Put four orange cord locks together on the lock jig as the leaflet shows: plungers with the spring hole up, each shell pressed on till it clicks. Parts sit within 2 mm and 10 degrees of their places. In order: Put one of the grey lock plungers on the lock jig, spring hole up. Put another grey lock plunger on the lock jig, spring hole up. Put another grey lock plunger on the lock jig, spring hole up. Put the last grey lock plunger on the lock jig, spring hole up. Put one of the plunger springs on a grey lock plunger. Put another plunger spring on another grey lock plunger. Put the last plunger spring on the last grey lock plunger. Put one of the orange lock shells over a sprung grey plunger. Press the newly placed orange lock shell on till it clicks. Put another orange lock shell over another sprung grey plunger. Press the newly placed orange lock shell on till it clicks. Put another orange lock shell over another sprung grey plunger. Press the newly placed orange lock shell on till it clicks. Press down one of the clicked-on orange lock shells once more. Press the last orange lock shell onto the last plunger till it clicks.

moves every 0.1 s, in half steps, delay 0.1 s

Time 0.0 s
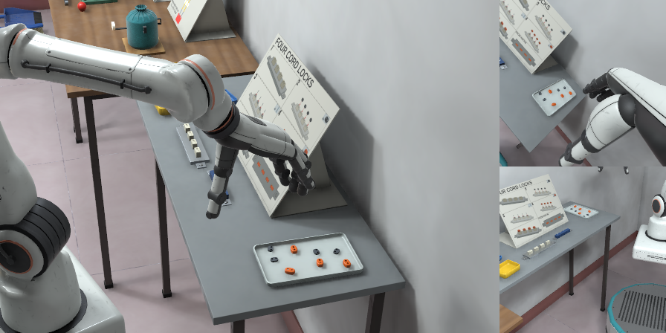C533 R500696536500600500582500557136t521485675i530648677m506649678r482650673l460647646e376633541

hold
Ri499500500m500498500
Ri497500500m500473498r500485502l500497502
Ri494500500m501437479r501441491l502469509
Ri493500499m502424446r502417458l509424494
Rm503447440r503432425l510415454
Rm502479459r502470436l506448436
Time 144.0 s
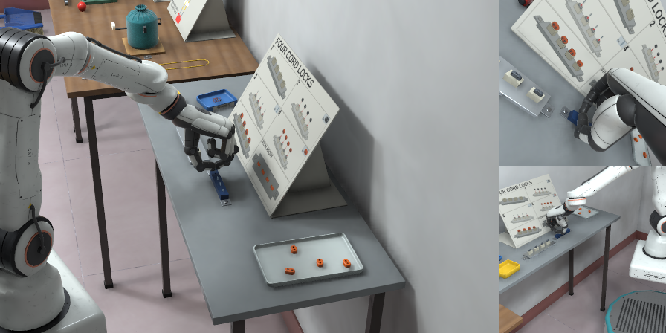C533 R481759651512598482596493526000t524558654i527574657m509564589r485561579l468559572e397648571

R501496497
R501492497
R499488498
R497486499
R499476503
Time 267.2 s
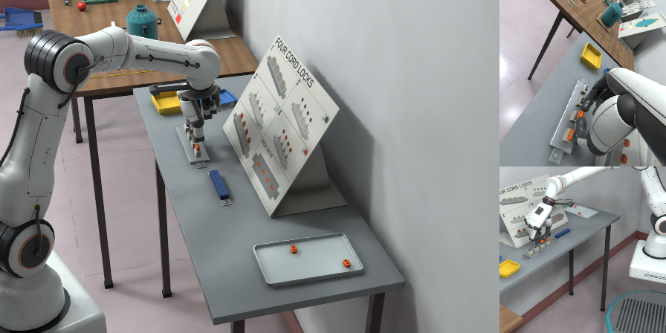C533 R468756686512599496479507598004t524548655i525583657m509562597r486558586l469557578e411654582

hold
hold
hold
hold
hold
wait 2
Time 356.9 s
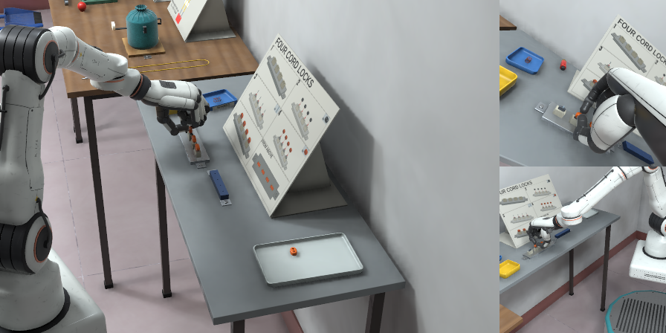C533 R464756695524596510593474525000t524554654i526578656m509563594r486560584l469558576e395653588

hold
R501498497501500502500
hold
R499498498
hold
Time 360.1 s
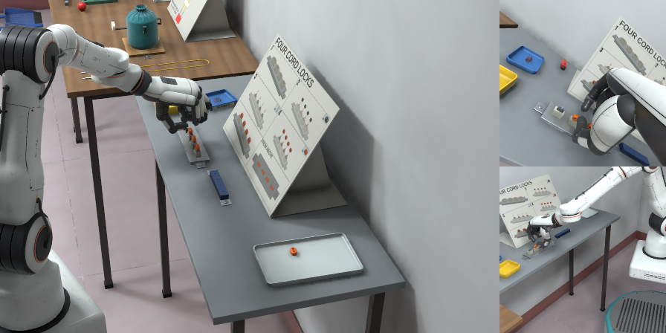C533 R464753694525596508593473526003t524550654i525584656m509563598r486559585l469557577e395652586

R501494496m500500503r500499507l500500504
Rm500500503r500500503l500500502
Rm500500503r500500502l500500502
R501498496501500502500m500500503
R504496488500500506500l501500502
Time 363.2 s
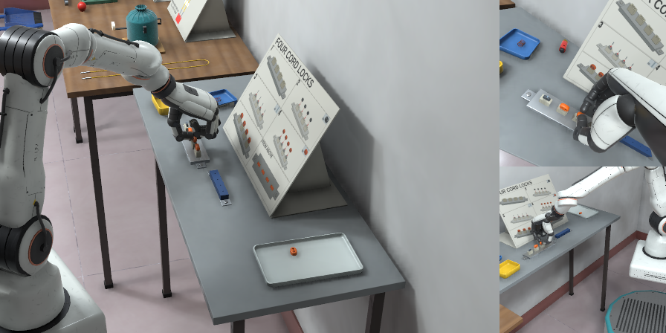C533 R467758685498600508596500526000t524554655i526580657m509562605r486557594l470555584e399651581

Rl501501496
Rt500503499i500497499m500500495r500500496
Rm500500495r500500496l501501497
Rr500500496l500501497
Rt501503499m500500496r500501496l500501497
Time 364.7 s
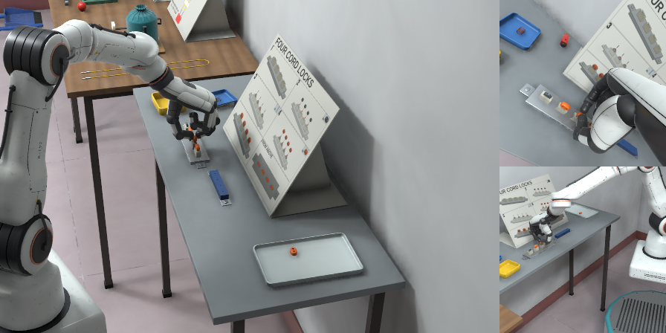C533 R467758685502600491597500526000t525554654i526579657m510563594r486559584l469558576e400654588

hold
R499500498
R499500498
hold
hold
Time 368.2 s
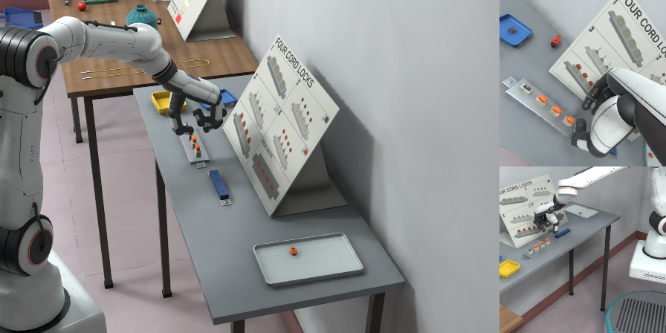C533 R472746669503600492592500538010t524544655i525589657m509562605r486557594l470555584e396648570

R533492390503466501500
R530494399503468501500
R527494411503472501500
R523496425501476502500
R521496436501478502500
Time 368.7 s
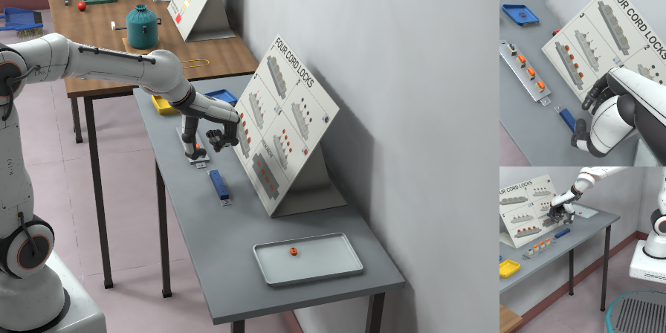C533 R479745643504600495577500563010t524544655i525589657m509562605r486557594l470555584e386645552

R520496441501478502500
R522496440500476500500
R525498443500476500500
R528500444501476502500
R530500446501476502500
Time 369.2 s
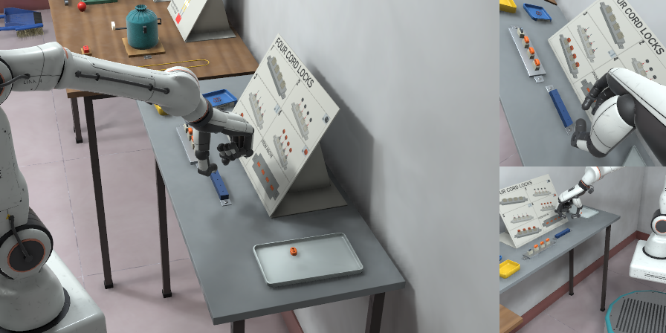C533 R486745628505600497562499579010t524544655i525589657m509562605r486557594l470555584e384645550

R536500444501476502500
R545500439501472502500
R551502432501468502500
R559502425499464503500
R570504413499458503500
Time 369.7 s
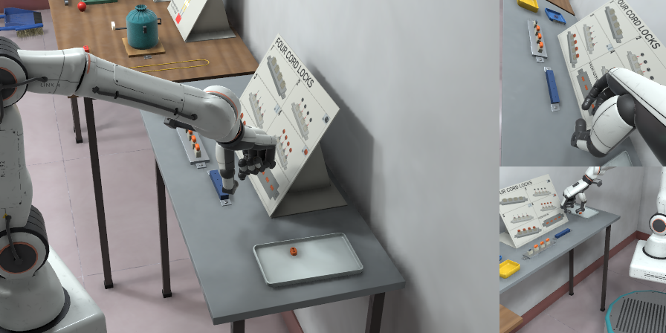C533 R499745611504600499537499593010t524544655i525589657m509562605r486557594l470555584e395646554

R578506406499456504500
R581506403499458504500
R581510403497460505500
R581518403497462503500
R566538421497468503500
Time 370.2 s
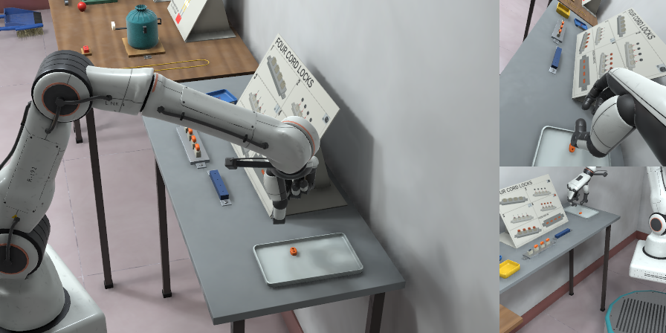C533 R520747585502600501499499600010t524544655i525589657m509562605r486557594l470555584e426654552

R544558447497474503500
R521560474497480503500
R505546490496488501500
R499524498
R498508501497498499500
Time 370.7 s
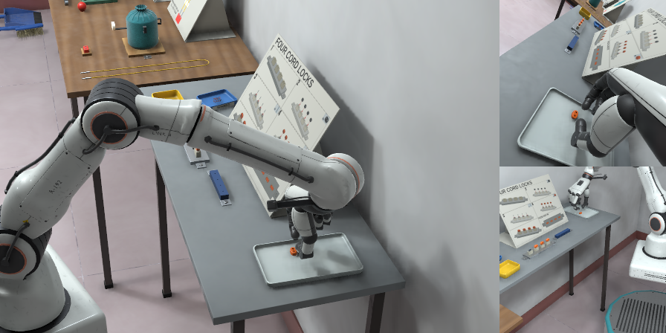C533 R527759578500600501483499599010t524544655i525589657m509562605r486557594l470555584e440663550

hold
hold
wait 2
R496500501
R494500502
R496498501
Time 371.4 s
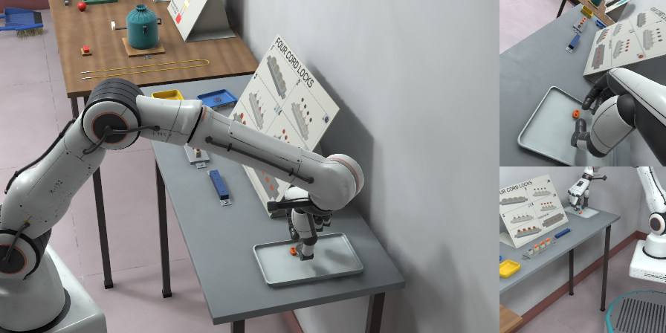C533 R527760578500600500483500598010t524544655i525589657m509562605r486557594l470555584e440663550

hold
hold
R496498501
R494500502
R492502503
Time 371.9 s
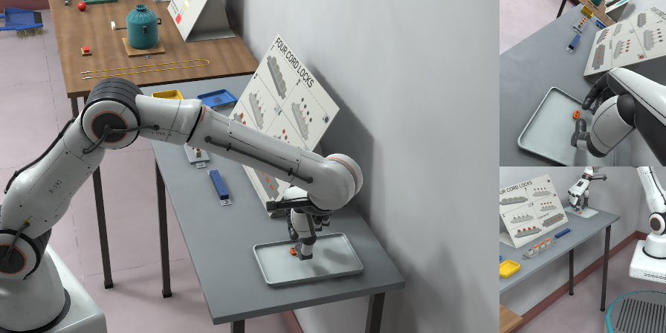C533 R526760578500600500483500598010t524544655i525589657m509562605r486557594l470555584e439663550

R491508505
R489514506500498500500
R492514503
R496510501
R498506501
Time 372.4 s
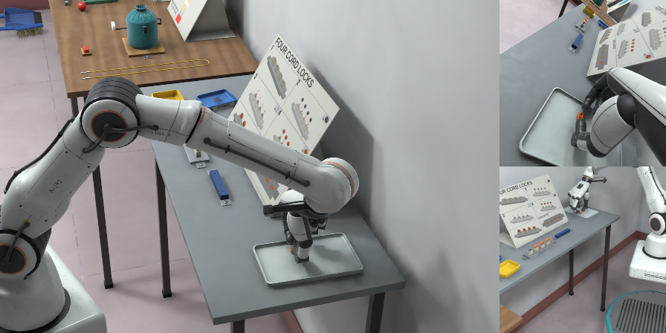C533 R525763579500600500482500598010t524544655i525589657m509562605r486557594l470555584e439663550

R497504499
R497502499
hold
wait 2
Rt500506500i500495500
hold
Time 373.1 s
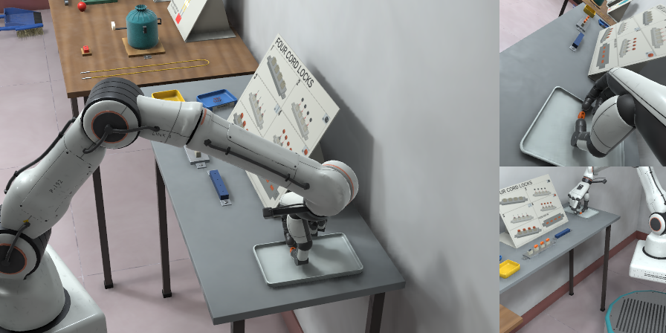C533 R525764579500600500482500598010t524544655i525589657m509562605r486557594l470555584e440663550

Ri501495500
Rt500503500i501494500
Rt500499499i500498499m500500499r500500499l500500499
Rt500500498i500498498m500500496r500500496l500501497
Rm500500495l501500496
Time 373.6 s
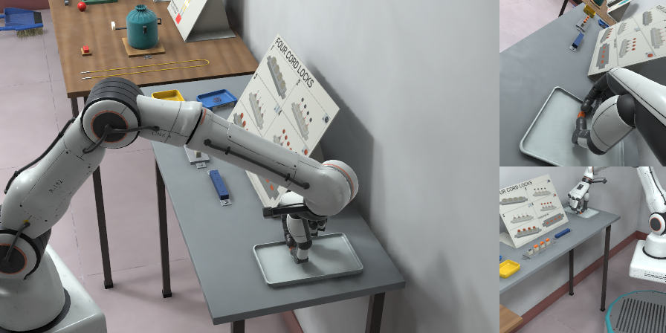C533 R525764579500600500482500598004t524548655i525584657m509562604r486557593l470555584e439663550

Rt501504499i501497499m500500495r500500496l501501496
Rm500500496r500501497
Rr500501497l500501498
Rt500503499i500497499
R498496501
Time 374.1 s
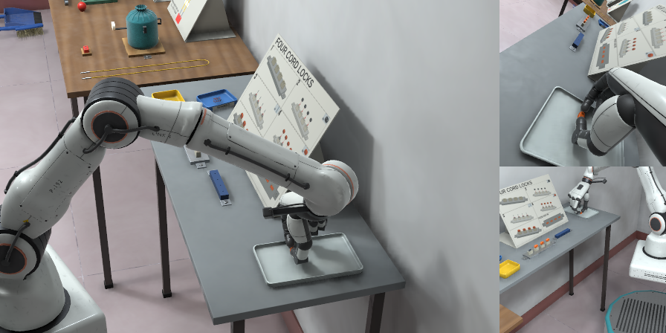C533 R525764579500600500482500598004t525548655i526584657m509562597r486558587l470557579e439663550

R498490501
R498480501
R497470499
R494454506
R484434520
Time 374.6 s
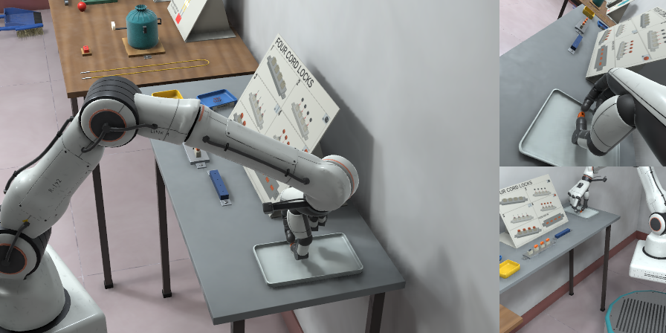C533 R524759579500600500482500598004t524548655i525584657m509562597r486558587l470557579e437661551

R463432548
R442452578
R428476600
R422488606
R421494604
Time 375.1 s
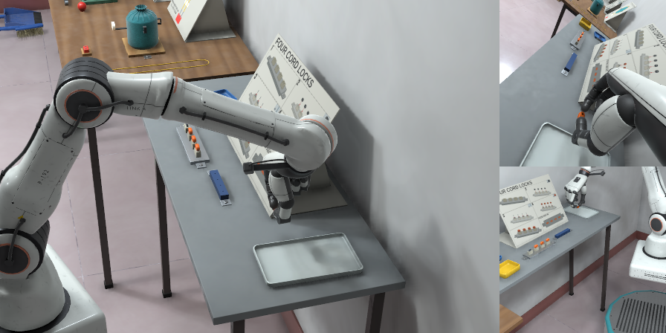C533 R511747598500600500482500598004t524548655i525584657m509562597r486558587l470557579e422653557

R422494602
R424494601502504499500
R423494604502512499500
R425494605502524499500
R431494603504536499500
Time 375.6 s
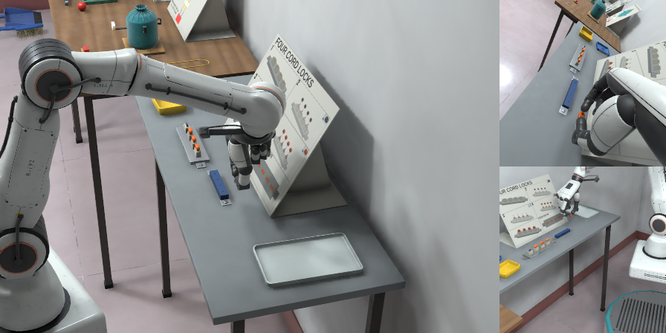C533 R491746627500600498488502599004t524548655i525584657m509562597r486558587l470557579e407648561

R438496599504544499500
R451498588504546499500
R462498582504544499500
R472500573504540499500
R479500564503536497500
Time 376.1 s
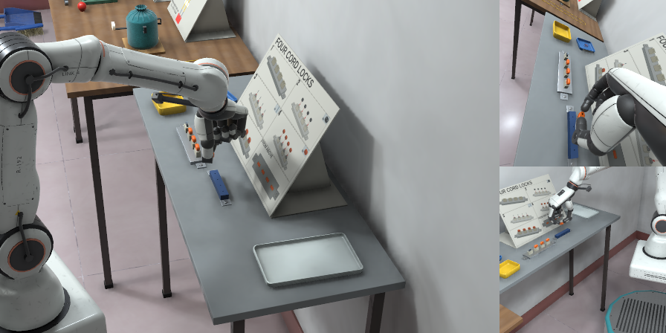C533 R477746652499600498527502596004t524548655i525584657m509562597r486558587l470557579e396646560

R482500559503534497500
R483500556503532497500
R483500556501530497500
R483500556501530497500
R485500556501530497500
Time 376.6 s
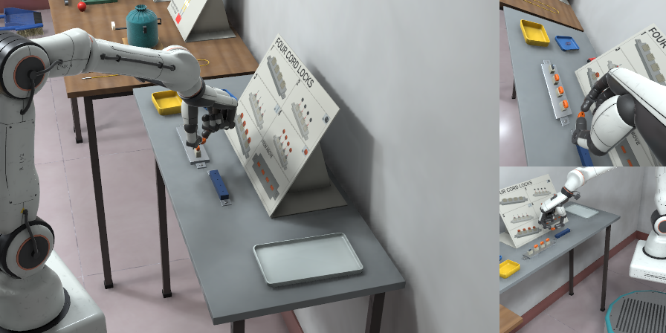C533 R472746668499600499555501583004t524548655i525584657m509562597r486558587l469557579e396647564

R485500556501530497500
R484502558501532497500
R480500561501534497500
R482500565501534497500
R477502584499540498500
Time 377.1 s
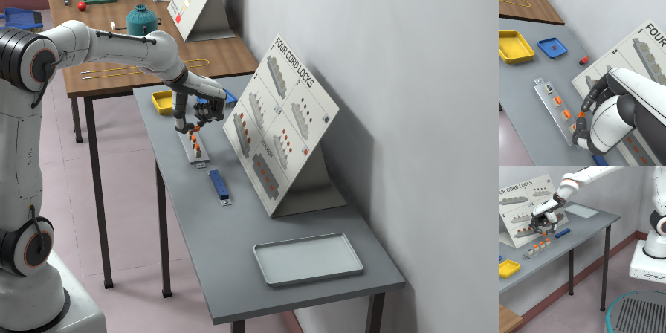C533 R467747684500600500578500563004t524548655i525584657m509562597r486558587l469557579e398649575

R470506601500546500500
R469510603499544498500
R474516587499536498500
R484522552501524497500
R492526520502512499500
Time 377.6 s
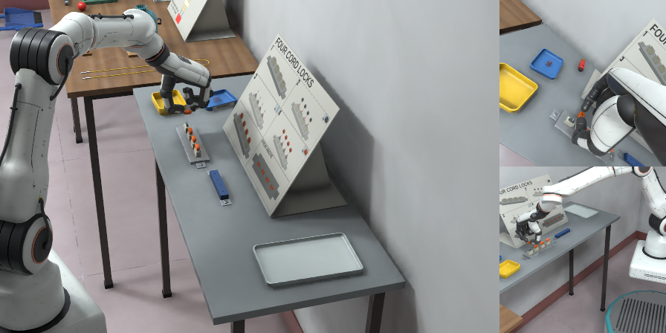C533 R460750709500600499595500530004t524548655i525584657m509562597r486558587l470557579e400660600

R498514501502504499500
R499504498
R499498498500500500500
hold
hold
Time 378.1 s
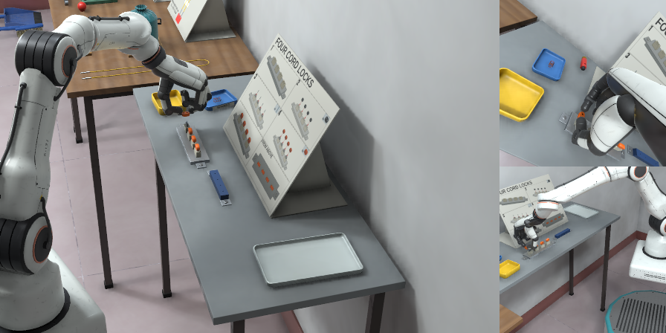C533 R460753710500600500597500526004t524548655i525584657m509562597r486558587l469557579e400661601

hold
hold
R501496497
R503496495
hold
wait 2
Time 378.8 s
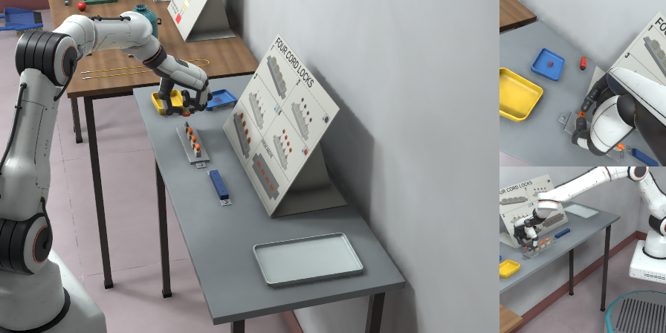C533 R460753710500600500597500526004t524548655i525584657m509562597r486558587l470557579e401661601

R497506503479500494500
R494514508456500487500
R491522511447498486500
R494518508447498486500
R496516506451500487500
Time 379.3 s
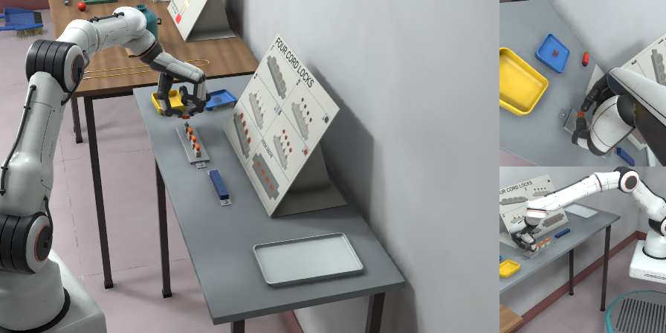C533 R460756710510593466596500527004t524548655i525584657m509562597r486558587l469557579e401677619

R495518504456500487500
R496516501463500489500
R497514499477500495500
R499510498
R501506496
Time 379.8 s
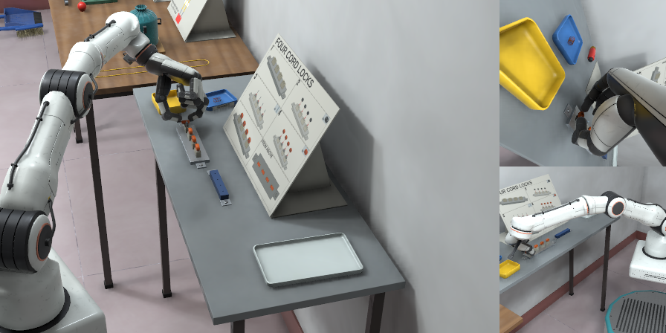C533 R460759710516581443596500526004t524548655i525584657m509562597r486558587l469557579e400698632

R499506496
R499504496t501504498i500498499r500501499
R499504496
R501504496
R501502496502500499500
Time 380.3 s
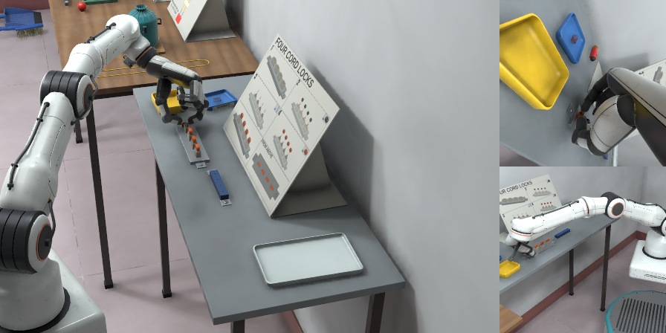C533 R460761710516581443596500527003t525549654i525584657m509562597r486559586l470557578e400698632

R501502496
R500502494504500501500
R500502494507500502500
R500502494508500504500
R501500496505500503500
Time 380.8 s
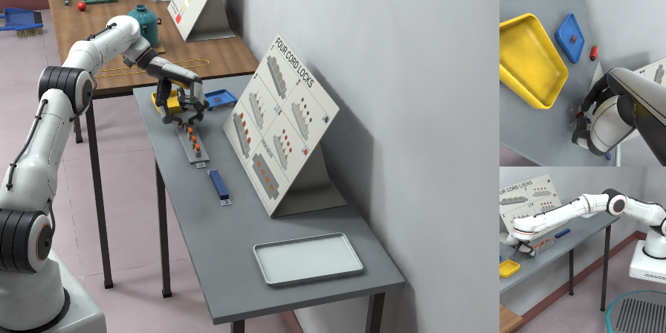C533 R460761710515583446596500527003t524549654i525584657m509562597r486559586l470557578e400693630

Rt501502499
hold
hold
R499498498
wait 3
Rt500502500
Rt500501500i500499500
R499500496t500499500i500501500
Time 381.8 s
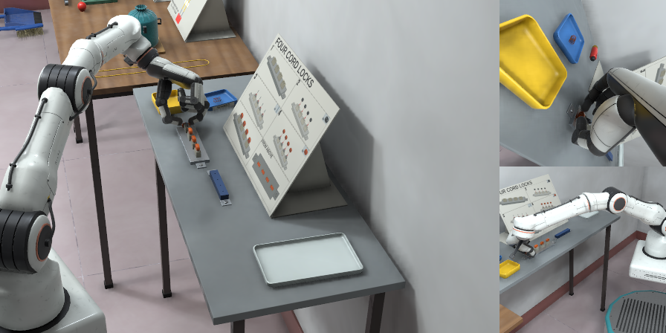C533 R460761710514584447596500527004t524548654i525584657m509562597r486559586l470557578e400693629

Rt500498500i500502500
Ri500502500
hold
R501496497504500501500i499502500m500500503r500499503l500500502
R503496495519500506500m500499505
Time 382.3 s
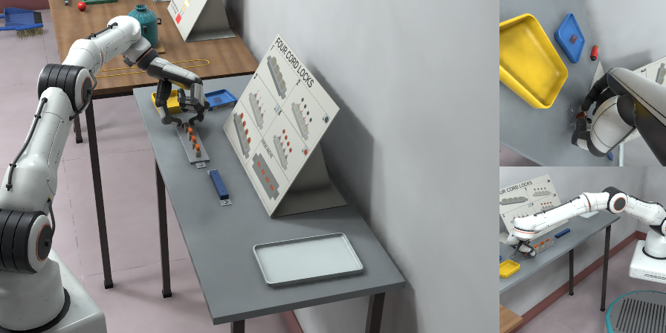C533 R460762709514584447596500527006t524546654i525586657m509562597r486559586l469557579e400692629

R503494491537502515500i500501500m500499505l500500502
R504494486547502520500m500500503r500500503l500500502
R504496486552502523500m499500503l500500502
R503498489550504523500m499501503r500500503l500500502
R503496489547504520500r500500503l501500502
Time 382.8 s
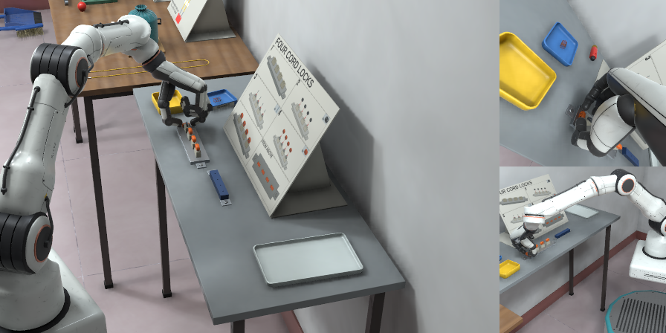C533 R460763709500598479596506527007t524546654i525588657m509561604r486558591l469557582e403669610

R501496491532504513500r500499502l501499501
Rl501499501
hold
hold
Rt500501501i500498500l500500501
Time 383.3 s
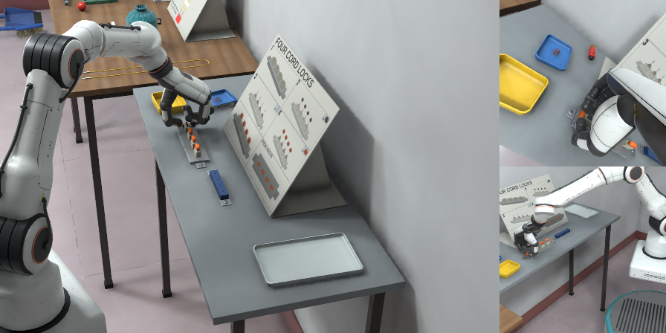C533 R460762709492600497596509526007t524546654i525588657m508562605r486557594l470556584e403664604

Rt500505501i500494500
hold
Rt500504500i501494500
R500496500t500501498i500498498m500500499r499500499l500500499
R500494500i500498498m500500496r499501496l501500496
R500492500m500500495r500500496
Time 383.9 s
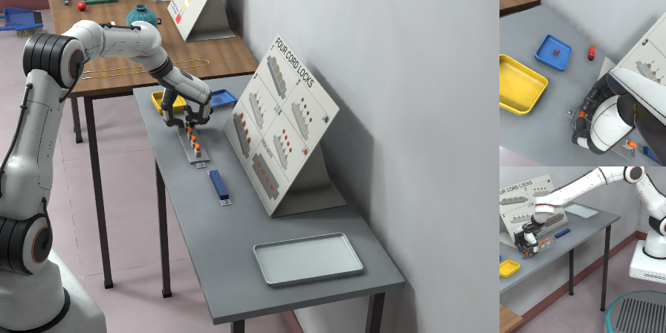C533 R460762710492600497596509526004t524548655i525584657m509562604r486557593l469556584e403664604

R498488501m500500495r500500496l501501496
R498482501m500500496r500501497l500501497
R498478501
R500476500
R499476498t501502499m500500499r500501498
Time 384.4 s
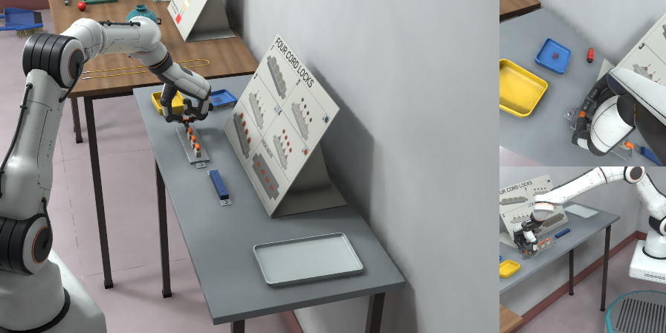C533 R459758710492600497596509526004t524548655i525584657m509562598r486558587l469557579e403664603

R499476496500494500500
R499478496502486499500
R501484496502466499500
R503490495501446497500
R504492492503436497500
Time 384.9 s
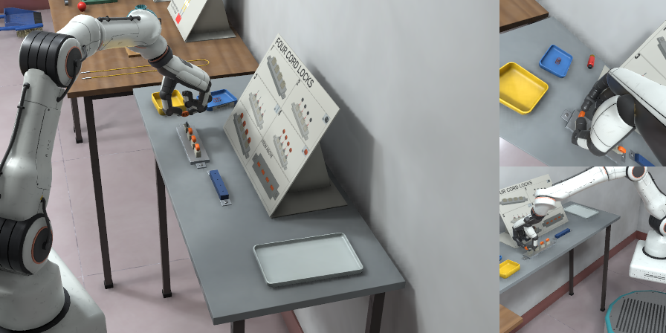C533 R459754710493600496590508544004t525547655i525584657m509562597r486559586l469557579e403660598

R501494491504438499500
R501494491504442501500
R501496491504446501500
R502496493506452500500
R502498493504454501500
